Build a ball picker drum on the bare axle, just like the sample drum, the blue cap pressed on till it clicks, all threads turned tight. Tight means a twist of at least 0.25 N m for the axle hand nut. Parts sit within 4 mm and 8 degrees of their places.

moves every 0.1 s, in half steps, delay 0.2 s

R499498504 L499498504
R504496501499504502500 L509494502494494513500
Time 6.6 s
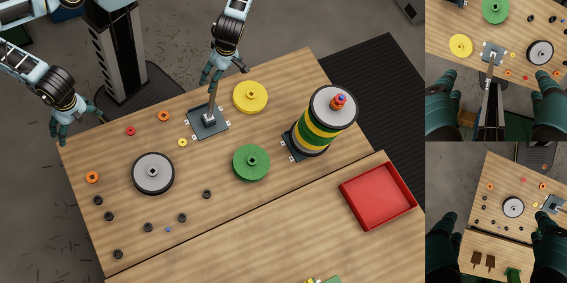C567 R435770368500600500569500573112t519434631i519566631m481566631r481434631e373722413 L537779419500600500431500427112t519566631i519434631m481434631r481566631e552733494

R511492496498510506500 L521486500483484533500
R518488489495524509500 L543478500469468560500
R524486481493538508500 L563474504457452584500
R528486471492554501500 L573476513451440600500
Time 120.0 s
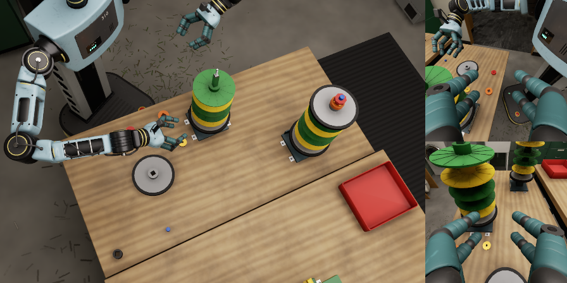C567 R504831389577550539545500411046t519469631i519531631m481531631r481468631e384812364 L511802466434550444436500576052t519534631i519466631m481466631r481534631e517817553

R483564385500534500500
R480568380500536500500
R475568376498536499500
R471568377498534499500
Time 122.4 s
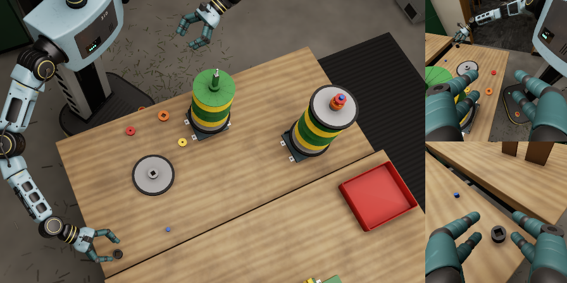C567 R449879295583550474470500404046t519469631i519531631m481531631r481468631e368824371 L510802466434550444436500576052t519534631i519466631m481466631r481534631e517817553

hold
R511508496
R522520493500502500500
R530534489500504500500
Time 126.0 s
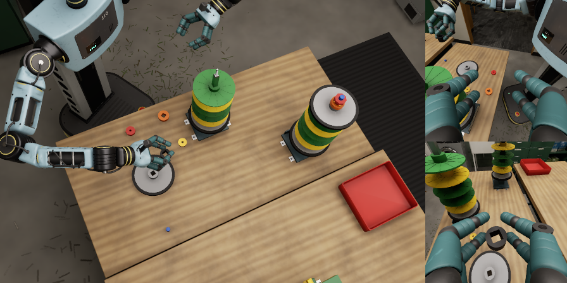C567 R498818372581551530534500406015t519483629i519514628m481523631r481477631e381813365 L510802466434550444436500576052t519534631i519466631m481466631r481534631e517817553

R548414610500518497500e578472496
R546414609501520498500
R546414609501520498500
R546416609501522498500
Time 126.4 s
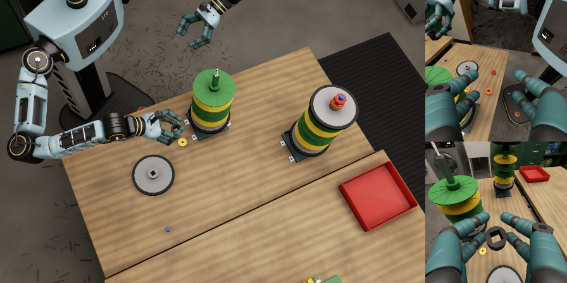C567 R507805389583551522526500403015t519483629i519514628m481523631r481477631e392809364 L510802466434550444436500576052t519534631i519466631m481466631r481534631e517817553

R548416610500522500500
R547416611498520499500
R547418611500520500500
R546422609501516498500
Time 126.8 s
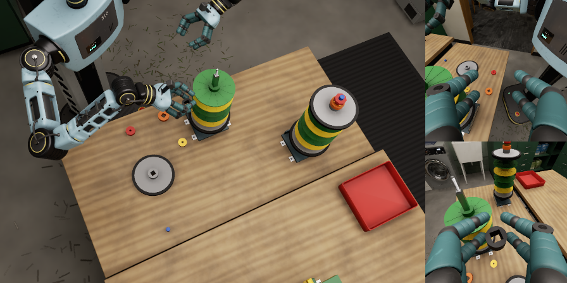C567 R515791406585551512514500401015t519483629i519514628m481523631r481477631e411802366 L511802466434550444436500576052t519534631i519466631m481466631r481534631e517817553

R546430603501512498500e599438559
R541446588500504497500e573446553
R531462569e553460543
R517480541
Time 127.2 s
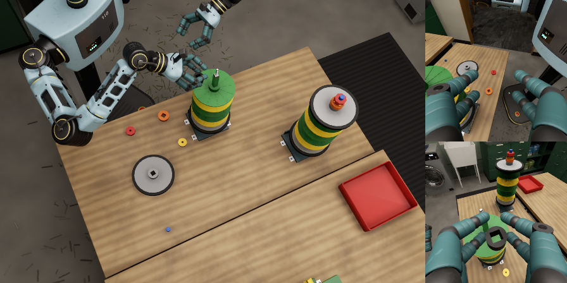C567 R523780422586551506507500400015t519483629i519514628m481523631r481477631e428792375 L511802467434550444436500576052t519534631i519466631m481466631r481534631e517816553

R507490519501498498500
hold
hold
hold
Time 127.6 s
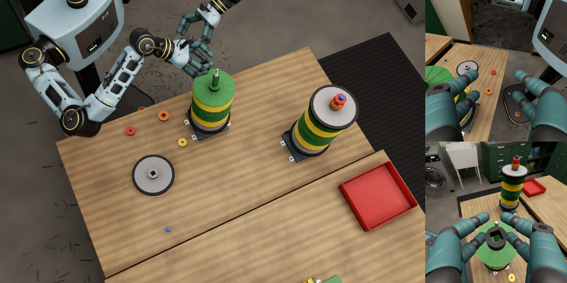C567 R526778428586550506507500400015t519483629i519514628m481523631r481477631e432790378 L511802467434550444436500576052t519534631i519466631m481466631r481534631e517817553

hold
hold
R496498499
R495498496
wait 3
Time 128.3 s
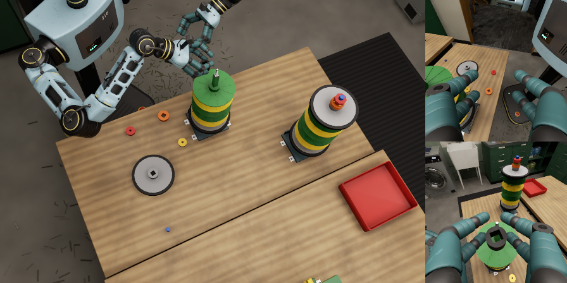C567 R526777427586550507508500400015t519483629i519514628m481523631r481477631e431790378 L511802467434550444436500576052t519534631i519466631m481466631r481534631e517817553

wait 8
R510500501 L491520492500496500500t500503500i500496500m500497500r500503500
R524502502497500500500 L485544484500492500500
R539502504 L478576473500486500500i500497500
R544502504 L473598467500482500500
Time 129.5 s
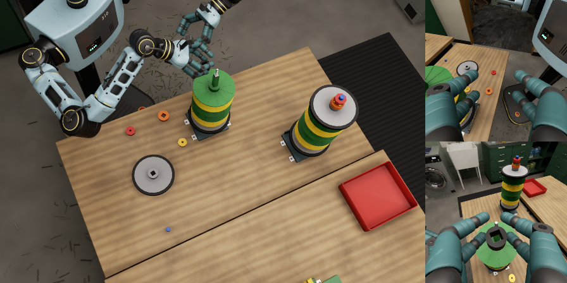C567 R527778427586550507508500400015t519483629i519514628m481523631r481477631e432790379 L510803466434550444435500576055t519536631i519465631m481465631r481535631e516818554

R541508504500502500500 L469612460500480500500
R534514503 L466620457500478500500
R521526503 L467622456500480500500
R510538501500500500500 L467624456500480497500
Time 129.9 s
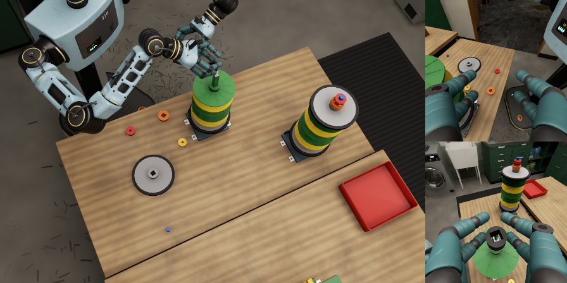C567 R534779428586551506508499400015t519483629i519514628m481523631r481477631e436789383 L507818460440550438428500569058t519537631i519463631m481463631r481537631e512823560

R500548500 L468626457500482497500
R497552500 L467626459500484497500e477536502
R496554499 L469626460500488500500e480540493
R497558500 L469628460500492500500
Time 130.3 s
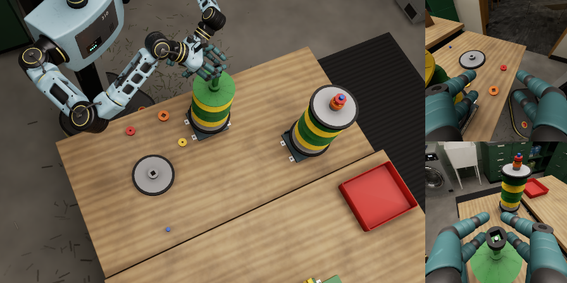C567 R536785428586551506507499400015t519483629i519514628m481523631r481477631e436793382 L502839453447550432421500562058t519537631i519463631m481463631r481537631e508829562

R497570497 L471630460500494500500
R497582500e486540488 L470628458e486540480
R496578499 L471622457e479556460
R496568499 L468612457
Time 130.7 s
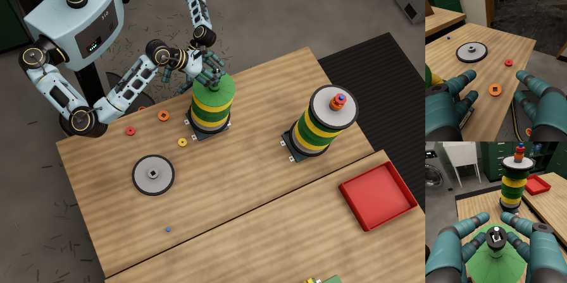C567 R536795428586551506507499400015t519483629i519514628m481523631r481477631e435799380 L497859447449549429419500558058t519537631i519463631m481463631r481537631e505836559

R497546500t500496501i500504501m500495499r500505499 L470592461
R497526500t500490502i500512502m500503500r500497500 L475568468
R497508500t500487502i500517503m500508500r500492500 L483540480
R493496499t500493501i500511502m500505500r500495500 L491518489
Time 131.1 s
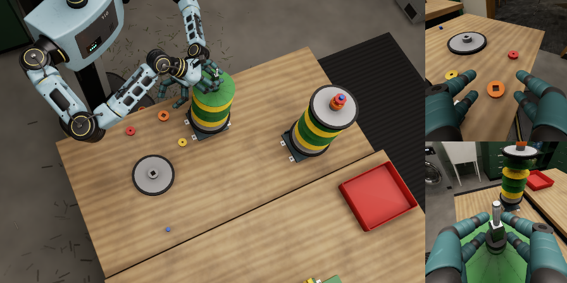C567 R536805428586551506507499400018t519481630i519515629m481523631r481477631e433804379 L493876440450549429418500558058t519537631i519463631m481463631r481537631e501844552

R474488499t500491500i500512501m500509500r500490500
R453478496r500493500
R430474492
R417474486500498500500
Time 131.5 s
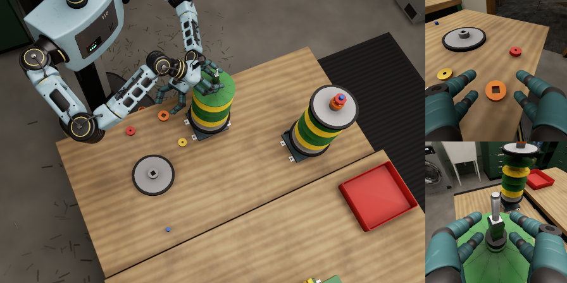C567 R535805428586551506507499400045t519469631i519531631m481531631r481469631e432803378 L492880438450549429418500558058t519537631i519463631m481463631r481537631e501846551

R418488472500492500500e434502457
R426508455500486500500e417512452
R432532431500480500500e394524448
R432548413500474500500e371532450
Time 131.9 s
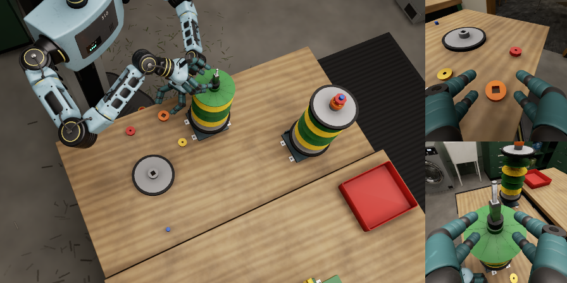C567 R522802425586550508509499400052t519466631i519534631m481534631r481466631e422804372 L491880438450550429418500557058t519537631i519463631m481463631r481537631e501846551

R432560402502468501500
R431564396500466500500
R430568395500466500500
R431570396500468500500
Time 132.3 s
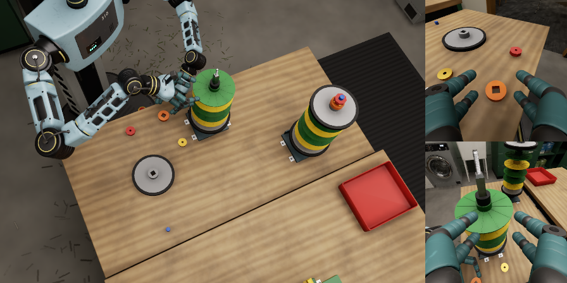C567 R512809412584551520523499403053t519466631i519535631m481534631r481465631e401809364 L491880438450550429418500557058t519537631i519463631m481463631r481537631e501846551

R434576399500468500500
R436582403500470500500
R439588408500470500500
R442594414500472500500
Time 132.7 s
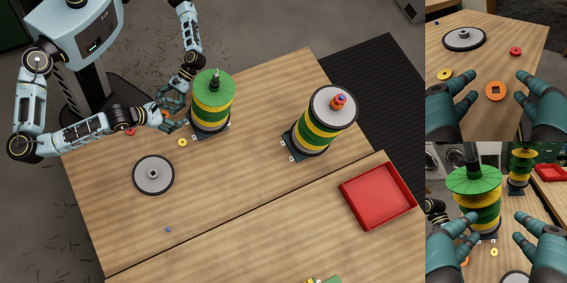C567 R501821396579551535541499409053t519466631i519535631m481534631r481465631e383811364 L491880438450550429418500557058t519537631i519463631m481463631r481537631e501846551

R444600420500472500500
R448604426500474500500
R450610433500476500500
R453614438498478499500
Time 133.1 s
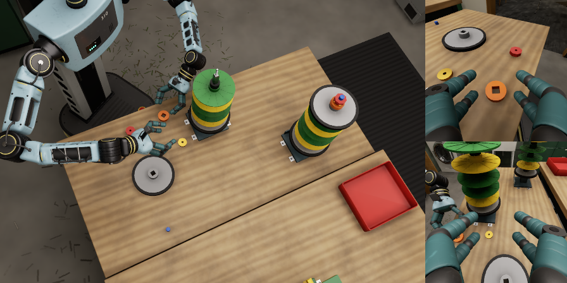C567 R491836383572550547555500416053t519466631i519535631m481534631r481465631e375815366 L491880438450550429418500557058t519537631i519463631m481463631r481537631e501846551

R453618444498480499500e509534508
R456620447500480500500e516534509
R456618449500482500500
R463612455500484500500
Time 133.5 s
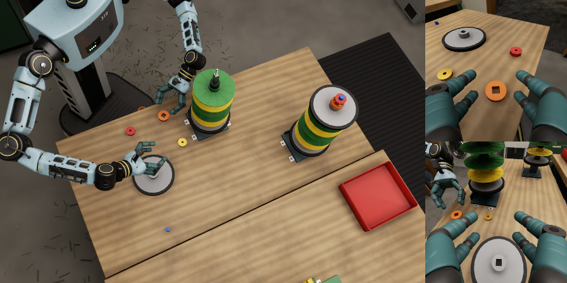C567 R484855373566550556564500424053t519466631i519535631m481534631r481465631e376820367 L491880438450550429418500557058t519537631i519463631m481463631r481537631e501846551

R471596467499488502500
R480574477497492500500
R488546490
hold
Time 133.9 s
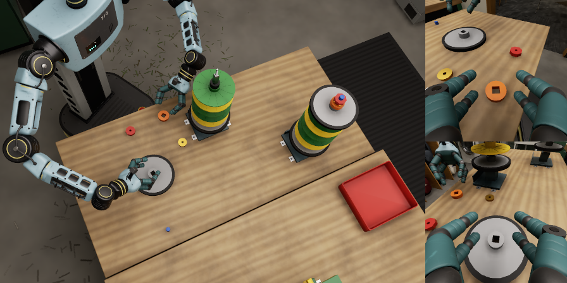C567 R478872365561549562571500429053t519466631i519535631m481534631r481465631e380826369 L491880438450550429418500557058t519537631i519463631m481463631r481537631e501846551

hold
hold
hold
hold
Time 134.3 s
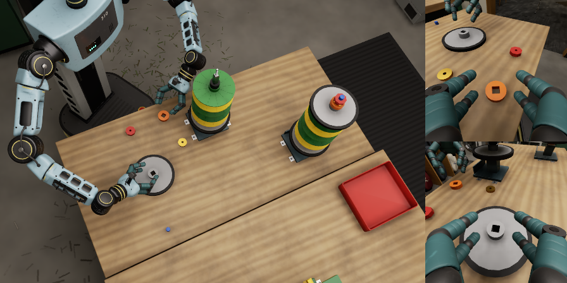C567 R477877364561550562572499430053t519466631i519535631m481534631r481465631e381827369 L491880438450550429418500557058t519537631i519463631m481463631r481537631e501846551

hold
R502498504
hold
R502498504
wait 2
R510508513
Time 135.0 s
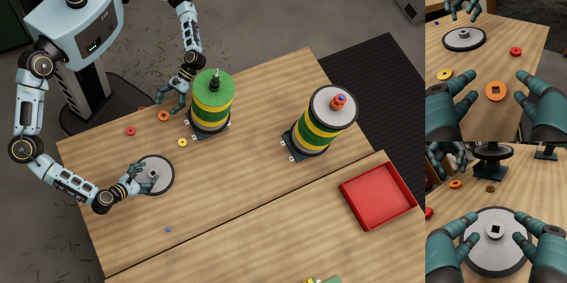C567 R477877365561550562572499430053t519466631i519535631m481534631r481465631e381827369 L491880438450550429418500557058t519537631i519463631m481463631r481537631e501846551

R519520524502500501500
R526532531
R526538531
R519540524
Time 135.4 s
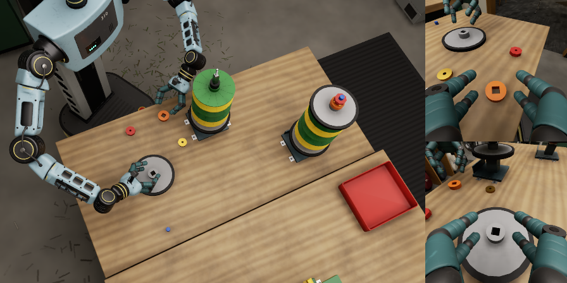C567 R480879367560550562572500430053t519466631i519535631m481534631r481465631e383829370 L491880438450550429418500557058t519537631i519463631m481463631r481537631e501846551

R510538516t500506500i500494500m500494500r500506500
R503528508t500512500i500488500m500488500r500512500
R502516504t500512500i500488500m500488500r500512500
hold
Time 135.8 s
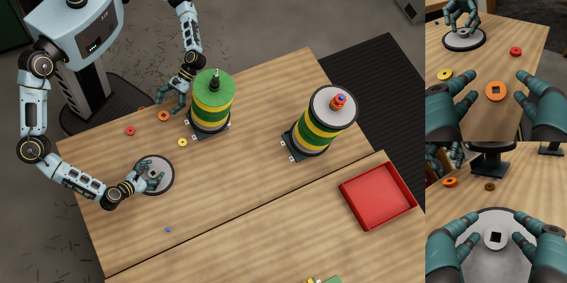C567 R482885370560550563572500430043t519471631i519530631m481530631r481470631e386832371 L491880438450550429418500557058t519537631i519463631m481463631r481537631e501846551

R499498502t500501500i500496499m500496499r500505499
Rt500502498i500493497m500491497r500509497
R499494502r500510497
R500480503t500502499
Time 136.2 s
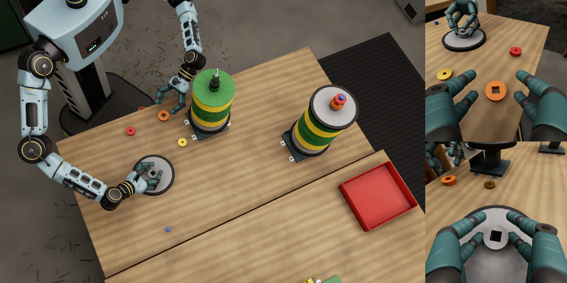C567 R482886370560550562572500430027t519478631i519521630m481526631r481474631e386833372 L491880438450550429418500557058t519537631i519463631m481463631r481537631e501846551

R500458503r500509498
R506424508500498500500
R511398518500496500500e487460481
R522380530500492500500e496456480
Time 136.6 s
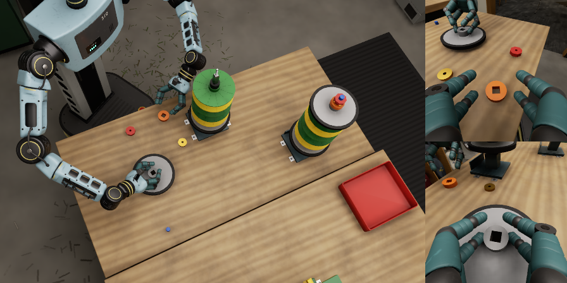C567 R483881370560550562572500430021t519480630i519517628m481525631r481474631e385831371 L491880438450550429418500557058t519537631i519463631m481463631r481537631e501846551

R530372539500490500500
R536368544500490500500
R538370548501490498500
R539370550501490498500
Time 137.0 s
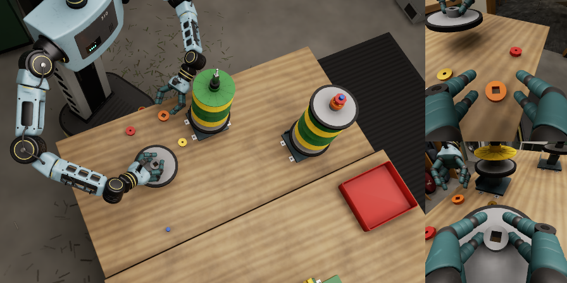C567 R487862375557550565575501434021t519480630i519517628m481526631r481474631e385824368 L491880438450550429418500557058t519537631i519463631m481463631r481537631e501846551

R539370552501488498500
R541370551498488499500
R539370552500490500500e556468493
R539370550500492500500e558462494
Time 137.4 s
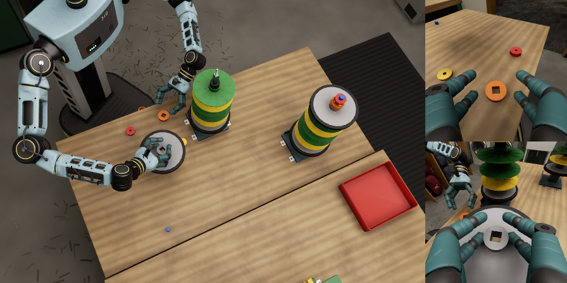C567 R493842383553550568579500438021t519480630i519517628m481526631r481474631e390820366 L491880438450550429418500557058t519537631i519463631m481463631r481537631e501846551

R539370550501494498500e559456496
R538368548
R536368547
R535368546500504500500
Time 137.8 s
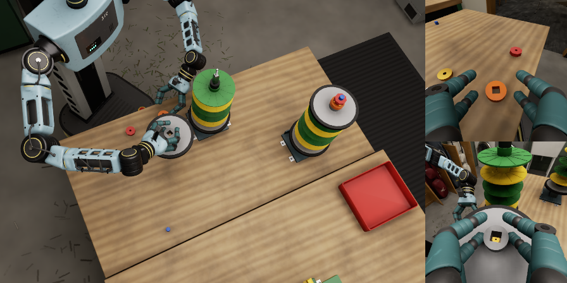C567 R500821391551550570581500441021t519480630i519517628m481526631r481474631e399813365 L491880438450550429418500557058t519537631i519463631m481463631r481537631e501846551

R534366543500508500500
R533364539500514500500
R532364536500520497500
R532366536500528497500
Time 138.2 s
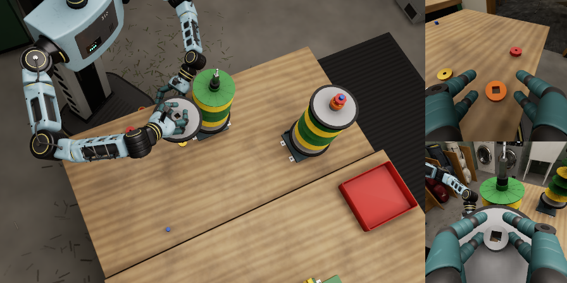C567 R506800397552551569579501439021t519480630i519517628m481526631r481474631e408805366 L491880438450550429418500557058t519537631i519463631m481463631r481537631e501846551

R534372540500532497500e529428512
R540390548501532498500e535432517
R550414559501528498500e543438524
R562444575501522498500
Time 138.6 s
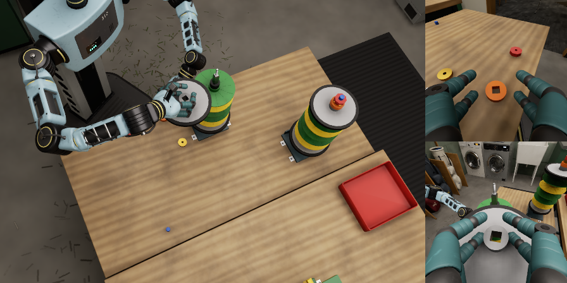C567 R512780403563550559569500427021t519480630i519517628m481526631r481474631e414794368 L491880438450550429418500557058t519537631i519463631m481463631r481537631e501846551

R575470588500516500500
R581492596
R580504598498506499500
R567512584
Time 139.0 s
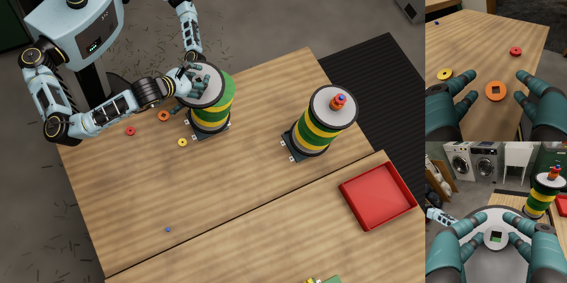C567 R524773415568550553561501421021t519480630i519517628m481526631r481474631e424787373 L491880438450550429418500557058t519537631i519463631m481463631r481537631e501846551

R550512564
R528508538501502498500
R511504518
hold
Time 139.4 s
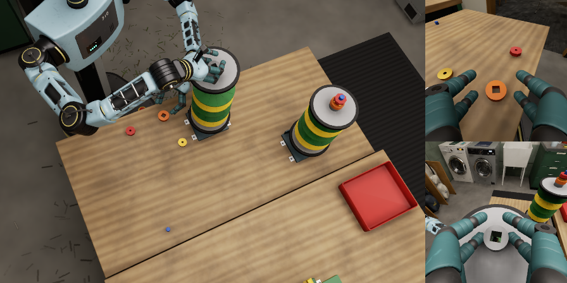C567 R534775427569551552560500420021t519480630i519517628m481525631r481474631e432786380 L492880438450550429418500557058t519537631i519463631m481463631r481537631e501846551

hold
hold
hold
hold
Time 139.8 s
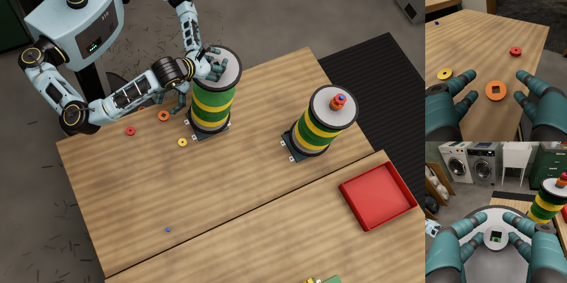C567 R535775427570550552559500420021t519480630i519517628m481526631r481474631e433786380 L491880438450550429418500557058t519537631i519463631m481463631r481537631e501846551

R497498500
hold
hold
hold
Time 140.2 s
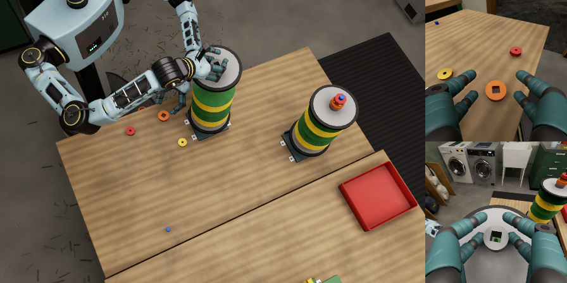C567 R535775427570550552559500420021t519480630i519517628m481526631r481474631e433786380 L491880438450550429418500557058t519537631i519463631m481463631r481537631e501846551

hold
hold
hold
hold
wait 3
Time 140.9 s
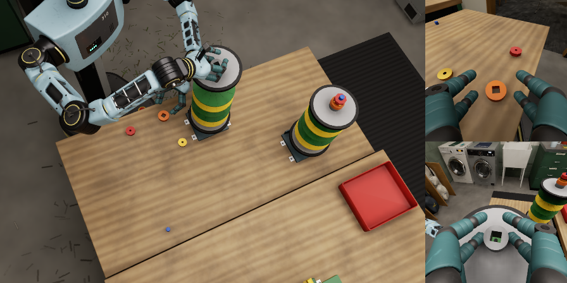C567 R535775427570550552559500420021t519480630i519517628m481526631r481474631e433786380 L491880438450550429418500557058t519537631i519463631m481463631r481537631e501846551

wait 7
R502508507499500502500 L491510489501500498500
R508520512 L483522477
R508536512497500503500e507508504 L478534470
R505544507e498514496 L479540472
R499550502 L483540480
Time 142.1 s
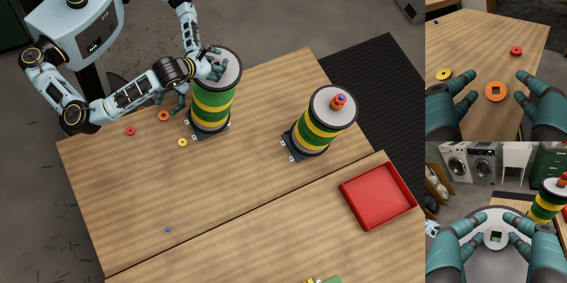C567 R536777428569551551559500420021t519480630i519517628m481526631r481474631e434787381 L490882436450550429418500558058t519537631i519463631m481463631r481537631e500847549

R496554502 L489536488t500494500i500506500m500506500r500494500
R496558502 L494526495t500488500i500512500m500512500r500488500
R497562500 L498516499t500488500i500512500m500512500r500488500
R497564500 L497506500t500495500i500505500m500505500r500495500
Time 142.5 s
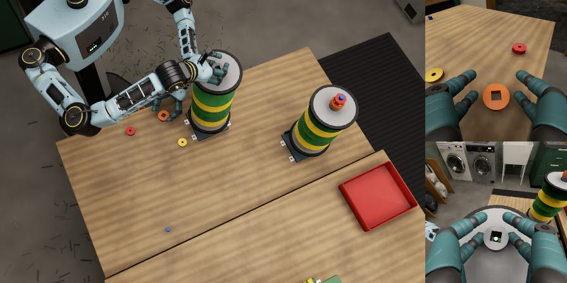C567 R536785429569552551559500420021t519480630i519517628m481525631r481474631e432791379 L488888433450550429418500558053t519534631i519465631m481465631r481535631e498850545

R496560499i500501501 L497496500t500498499i500505499m500505499r500495499
R496544499t500497501i500505502m500496499r500505499 L497478500t500497498i500507498m500510498r500490498
Rt500490501i500512502m500503500r500497500 L497454500500498500500t500496498i500507498
Rt500487501i500516502m500508500r500492500 L496418502500496500500
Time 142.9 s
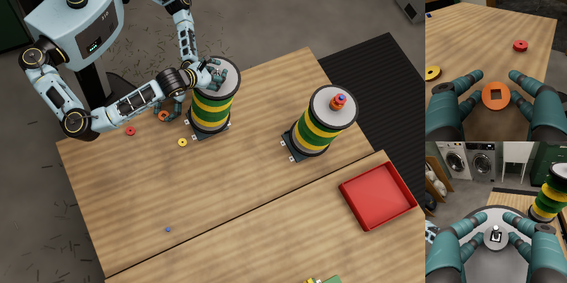C567 R536796429569552551559500419021t519480630i519517629m481526631r481474631e431796377 L488890433450550429418500557035t519526631i519474631m481471631r481529631e498850545

R494496500t500489501m500509500r500491500 L493390505500492500500t500499500
R478488489m500507500 L490368505498490499500
R458480472t500499500i500502500m500501500r500499500 L488358505500488500500
R430472450501502498500t500501500e436494458 L485354505500486500500
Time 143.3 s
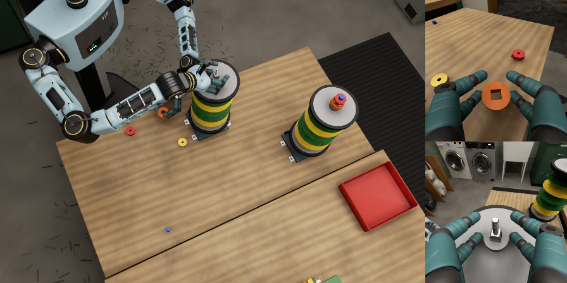C567 R536797429569552551559500420049t519467631i519532631m481533631r481467631e430797377 L487877433452551428417500555026t519522630i519480629m481471631r481529631e502846549

R407470433501506498500e417498450 L483352504500484500500
R389482423501512498500e388502443 L486352504499482502500
R381498421501518498500 L493350505499478502500e535456493
R382520422503522497500 L502352504499474502500
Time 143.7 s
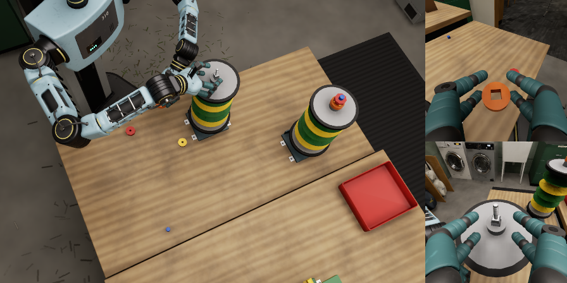C567 R525793421570551550558500418049t519467631i519533631m481533631r481467631e418796369 L486854434459551424412500548026t519522630i519480629m481471631r481529631e507839550

R390536426503522497500 L512352505499470502500
R404564433503516497500 L521354503497466500500
R423588442503506497500 L530354502500464500500
R447614454503498497500 L540358503500460500500
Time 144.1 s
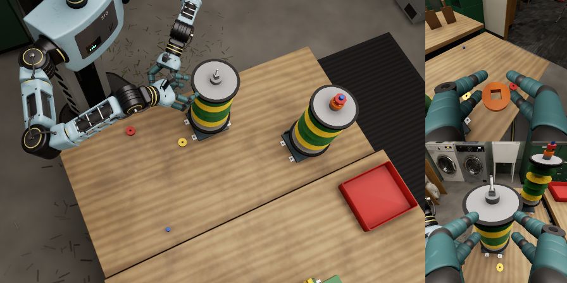C567 R507796408577548542548500412049t519467631i519533631m481533631r481467631e395799363 L487830434470551419406500535026t519522630i519480629m481471631r481529631e513832547

R468630464503490497500 L548360502500456500500
R485640474500486497500 L555364500497452500500
R497644482500482497500 L561366500497450500500
R503646487500482497500 L569372499497450500500
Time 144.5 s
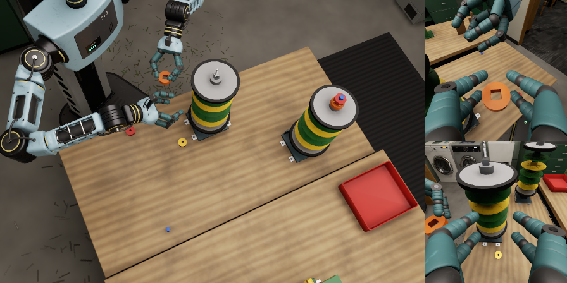C567 R499814401578546543549500413049t519467631i519533631m481533631r481467631e382807363 L494807434489551415401500513026t519522630i519480629m481471631r481529631e519822539

R506646490501482498500 L579380497500450500500
R508646494501484498500e519556511 L596396490498452499500
R510644498501486498500 L610418486498456499500
R512644505 L622446481498464499500
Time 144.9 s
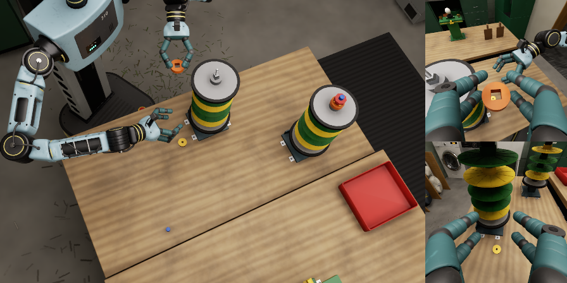C567 R500837398574544551557500418049t519467631i519533631m481533631r481467631e383816365 L506787433512551415401500486026t519522630i519480629m481471631r481529631e523809530

R513644509498494499500 L626470479498472499500
R515640513 L612490480498480499500e501488493
R517632514 L587500485498486499500
R512610513 L553502490
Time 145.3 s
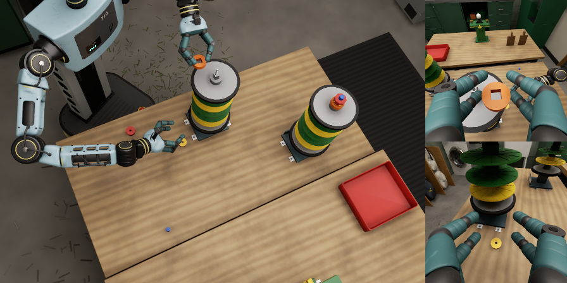C567 R502860399571543556562500421049t519467631i519533631m481533631r481467631e387826368 L525778430528551419406500467026t519522630i519480629m481471631r481529631e524804526

R509584511 L527502497
R503552508
hold
hold
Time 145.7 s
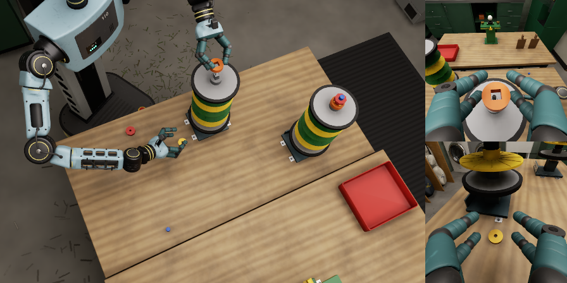C567 R504878401571543556562500422049t519467631i519533631m481533631r481467631e391835373 L535778428532550420407500463026t519522630i519480629m481471631r481529631e524804526

hold
hold
hold
hold
hold
